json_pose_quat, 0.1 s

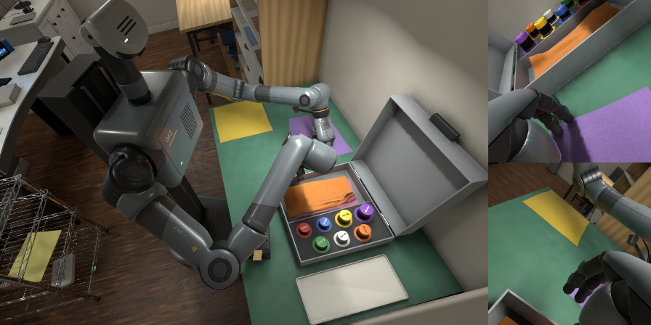R 468 27 893, 0 0 -100, -40 92 0, 56, tips 17 11 124, 27 83 125, 6 83 125, -13 40 67. L 553 229 778, -2 4 -100, -44 90 5, 78, tips 16 2 124, 28 -97 125, 6 -89 124, -13 -40 67. Base. Camera 476 -449 1599, -22 55 -80, 97 19 -13
{"right": {"position": [0.468, 0.027, 0.893], "rotation": [0.000, -0.203, 0.979, -0.001], "gripper": 0.056, "thumb": [0.017, 0.011, 0.124], "index": [0.027, 0.083, 0.125], "middle": [0.006, 0.083, 0.125], "ring": [-0.013, 0.040, 0.067]}, "left": {"position": [0.553, 0.229, 0.778], "rotation": [0.003, 0.227, -0.974, -0.023], "gripper": 0.078, "thumb": [0.016, 0.002, 0.124], "index": [0.028, -0.097, 0.125], "middle": [0.006, -0.089, 0.124], "ring": [-0.013, -0.040, 0.067]}, "base": [0.000, 0.000, 0.000]}

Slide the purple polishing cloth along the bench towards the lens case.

{"right": {"position": [0.469, 0.027, 0.893], "rotation": [-0.001, -0.203, 0.979, -0.001], "thumb": [0.017, 0.010, 0.124], "ring": [-0.013, 0.040, 0.066]}, "left": {"position": [0.558, 0.215, 0.775], "rotation": [0.006, 0.226, -0.974, -0.026], "gripper": 0.085, "thumb": [0.017, 0.002, 0.124], "index": [0.029, -0.100, 0.124], "middle": [0.006, -0.100, 0.125]}}
